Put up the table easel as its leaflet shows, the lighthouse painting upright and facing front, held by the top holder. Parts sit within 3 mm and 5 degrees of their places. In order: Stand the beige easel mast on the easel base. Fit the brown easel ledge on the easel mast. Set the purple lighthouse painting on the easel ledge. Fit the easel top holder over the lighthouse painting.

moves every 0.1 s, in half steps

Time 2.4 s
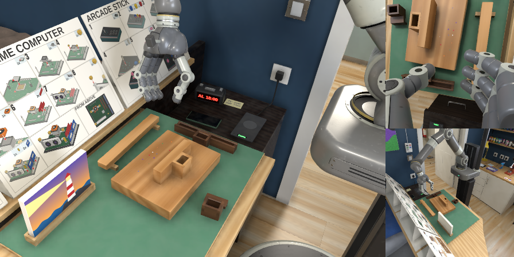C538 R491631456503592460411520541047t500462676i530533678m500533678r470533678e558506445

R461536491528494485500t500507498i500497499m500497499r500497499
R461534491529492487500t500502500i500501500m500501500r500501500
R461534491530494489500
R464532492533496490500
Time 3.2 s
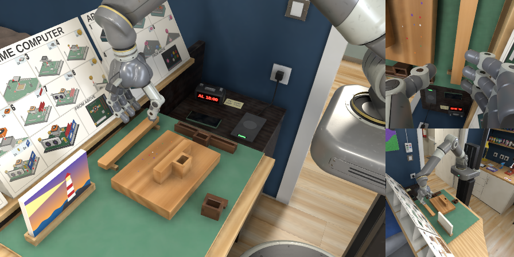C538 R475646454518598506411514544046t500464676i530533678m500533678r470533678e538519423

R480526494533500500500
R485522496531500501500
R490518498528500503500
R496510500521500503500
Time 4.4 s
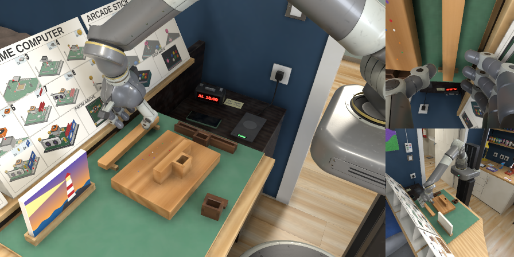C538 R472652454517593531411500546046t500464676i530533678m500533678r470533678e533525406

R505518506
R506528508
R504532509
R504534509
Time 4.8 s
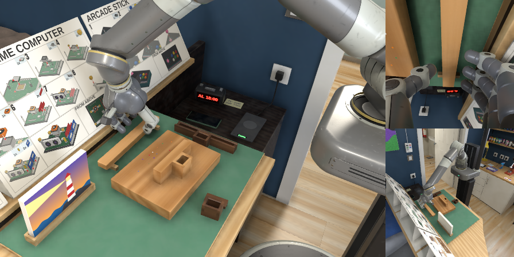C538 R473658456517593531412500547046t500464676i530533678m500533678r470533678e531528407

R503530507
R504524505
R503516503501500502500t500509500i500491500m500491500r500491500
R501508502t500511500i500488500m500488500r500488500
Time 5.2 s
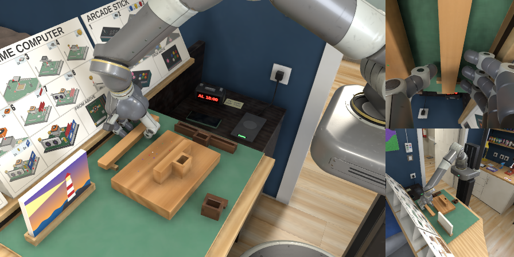C538 R474663457517593532412500547039t500467676i530530678m500530678r470530678e530531408

R500502500t500511500i500488500m500488500r500488500
Rt500508500i500494500m500494500r500494500
Rt500506498i500497499m500498499r500498499
Rt500514494i500493497m500493497r500495497
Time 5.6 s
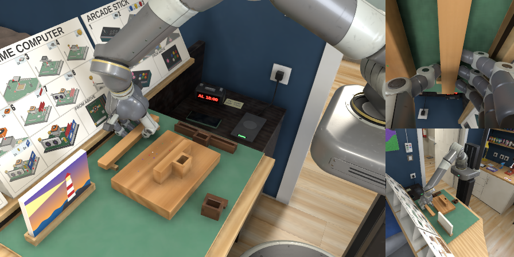C538 R474663457516593532412499547026t500474676i530524678m500524678r470522678e530531408

Rt500523490i500488495m500488495r500489496
Rt500520492i500489496m500488496r500490497
Rt500515495i500490497m500489497r500493498
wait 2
R500496500
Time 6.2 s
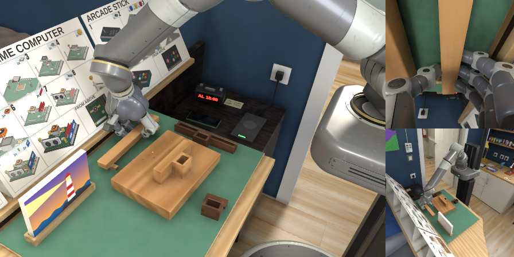C538 R474663457517593532412500547024t500476675i530523678m500523678r470521677e530531407

R501490502500500500500
R501482502499500498500
R502474499497498497500m500488496r500497500
R501468497492494493500
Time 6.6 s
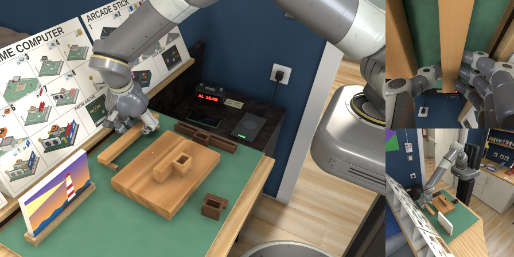C538 R474659457517593531411501547024t500476675i530523678m500524678r470519676e531529408

R502464495487488486500
R505466491484484483500t500517493i500489496m500486495r500496499
R509468487480484481500t500520492i500488496m500485495r500494499
R512466483477482480500t500522491i500486496m500484494r500493498
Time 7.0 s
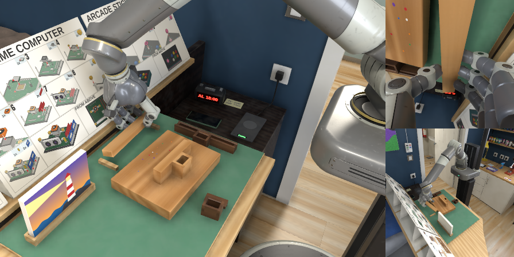C538 R475652455526594523408517535024t500476675i530523678m500524678r470519677e532527414

R512464479477482480500
R514464478476482480500t500522491m500483494
R515464475474482481500i500485495
R519462474474482481500
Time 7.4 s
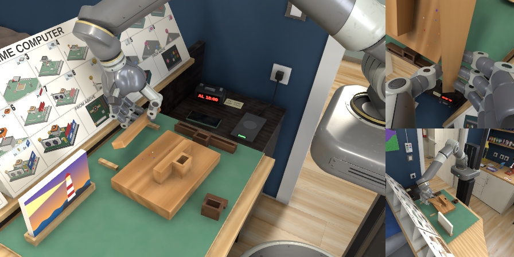C538 R479644449537592510408535516024t500477675i530523678m500524678r470519677e533526419

R521462473474482481500
R520464471472482482500
R520466471471484485500
R522466472471484485500
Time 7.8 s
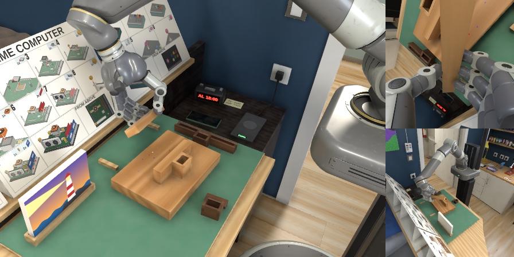C538 R483635442548588497412548495024t500477675i530523678m500524678r470519677e534525423

R524466471471484485500
R523468470470484487500
R522470472468484488500
R522472472468486488500
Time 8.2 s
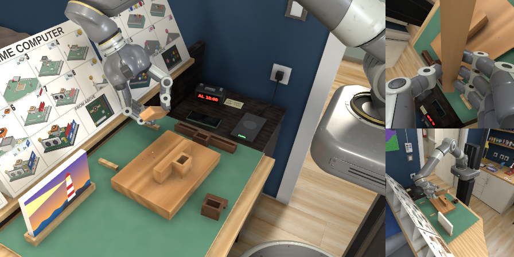C538 R489628436557581485419552472024t500477675i530523678m500524678r470519677e534525427

R524476471468486488500
R524478471467486491500
R522480472467488491500
R521484475467488491500
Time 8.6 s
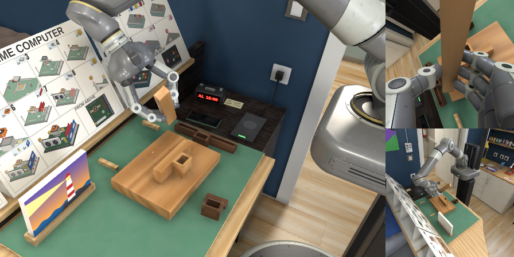C538 R494622429565571473427547451024t500477675i530523678m500524678r470519677e535526432

R521490475466488493500
R521492475464490494500
R520494477464492494500m500482493
R519500478465492496500
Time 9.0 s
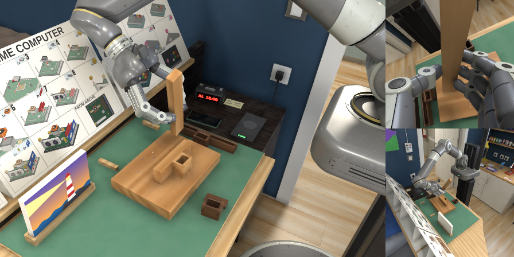C538 R499620423570559461434535434024t500477675i530523678m500524678r470519677e534529437

R517506479465492496500e494522520
R516510482465492496500
R513514485464494499500
R510516489467496500500
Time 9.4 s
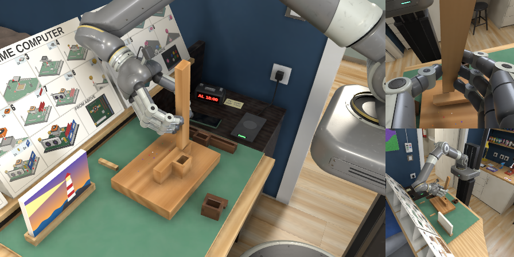C538 R503622419574546451439516423024t500477675i530523678m500524678r470519677e533535443

R509516491471498500500
R506512493478498499500
R503508497487498500500
R500504500494500501500
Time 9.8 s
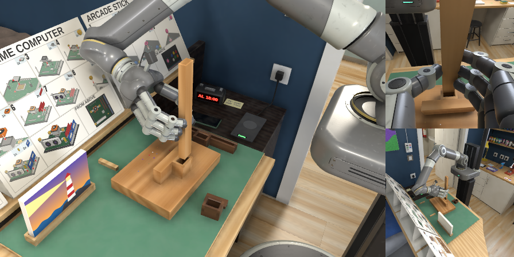C538 R504625417575537445440503420024t500477675i530523678m500524678r470519677e531541447

R500500500
hold
hold
R500502500501500502500
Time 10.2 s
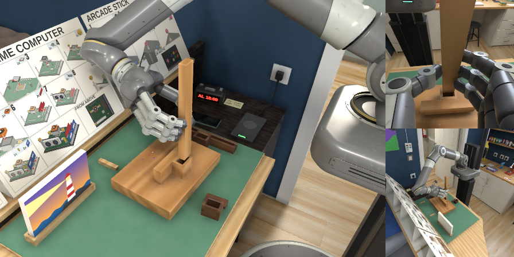C538 R504625417575537445440502420024t500477675i530523678m500524678r470519677e531541448

R503506501502502504500
R503508501501502506500
R501510502501502506500
R501512502502502505500
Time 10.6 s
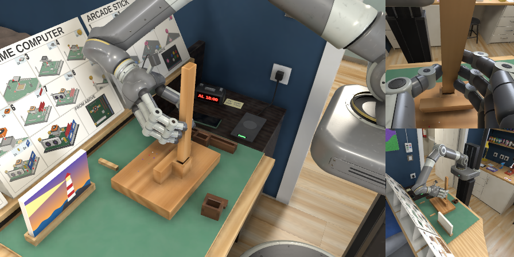C538 R504627417572540444439500421024t500477675i530523678m500524678r470519677e532540448

R500512500
R500514500
R500518500
R500522500m500481493r500494499
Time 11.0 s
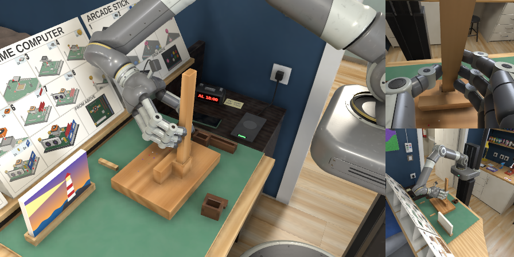C538 R504631417572541444439500421024t500477675i530523678m500524678r470519677e532541448

R500524500
R503528501
R503528501
R500522500
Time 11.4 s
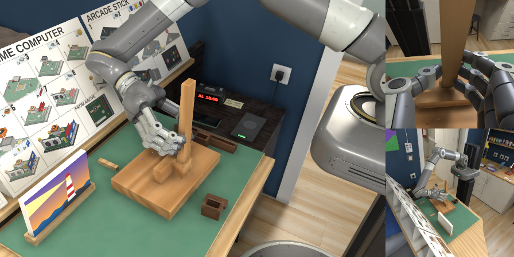C538 R504637417572541444439500421024t500477675i530522678m500524678r470519677e530545448

R502518499
R502512499
R500506500
hold
